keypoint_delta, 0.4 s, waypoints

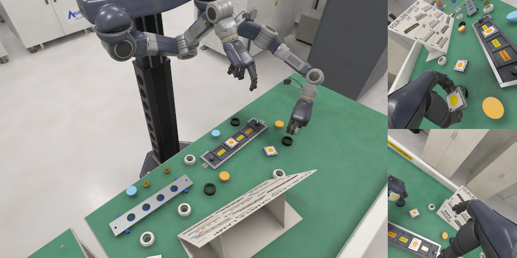R 154 528 754, 0 100 0, 61 0 -80, 96, tips 15 -12 123, 23 106 124, 6 106 125, -10 41 66, -21 39 59. L 426 836 806, 0 100 0, 49 0 87, 45, tips 14 -17 124, 23 -77 125, 6 -77 125, -10 -43 56, -22 -42 51. Base. Camera 906, -2 72 69, 100 3 0

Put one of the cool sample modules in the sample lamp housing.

R502501499500499501500500501t500500500i499500500m499500500r500500500l501500501 L502501500492500486506500513t501478495i499512498m499512497r500501500l500500500 B496475545
